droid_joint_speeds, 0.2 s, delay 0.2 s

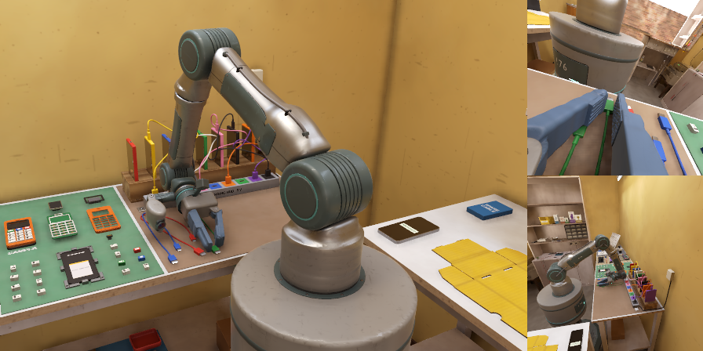R joints -33 58 102 11 90 3, 257 205 18, -88 -33 -32, -36 93 2, 14. Torso joints 171. Base. Camera -764 212 622, 91 -11 -39, -11 -99 3

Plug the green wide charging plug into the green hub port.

[0.08, -0.24, 0.11, 0.03, -0.04, -0.07, 1.00, 0.000, 0.000, 0.000, 0.00]
